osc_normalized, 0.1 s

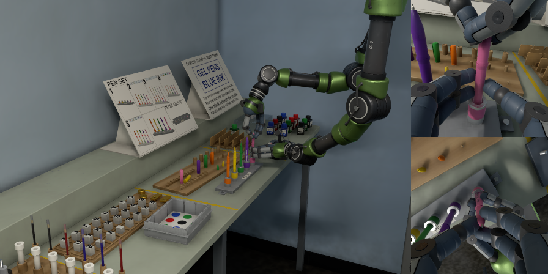R 531 22 990, -2 -2 -100, -46 -89 3, 0, tips 0 -8 144, 12 9 146, -12 0 143. L 529 18 925, 98 -1 -17, -1 -100 0, 6, tips 0 12 145, 12 -11 147, -12 -12 147. Base. Camera -95 1711 1545, 42 -85 -30, -90 -44 0

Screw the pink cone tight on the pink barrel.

[0.000, 0.000, 0.000, 0.010, -0.007, -0.174, 1.00, 0.000, 0.000, 0.000, 0.000, 0.000, 0.000, 0.000, 0.000, 0.000, 0.000, 0.000, 0.000, 0.000, 0.000, 0.000, 1.00, 0.000, 0.000, 0.000, 0.000, 0.000, 0.000, 0.000, 0.000, 0.000, 0.000, 0.000, 0.000]
